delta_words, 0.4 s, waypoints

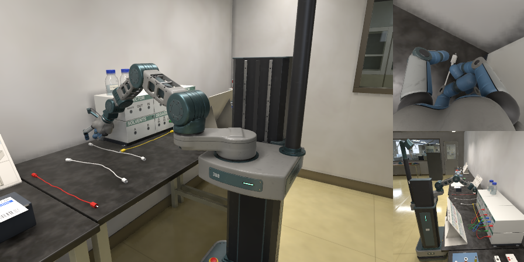R -548 403 1255, -60 72 36, 71 26 66, 10, tips 0 -41 157, 4 0 151, 0 -13 138, 23 0 98. Base. Camera 1250, -1 29 96, 100 2 0

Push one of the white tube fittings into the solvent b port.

R left 6 down 18 away 6 tipaway 0 open 7t500500500i486500489m500507506r500500500 B500500500
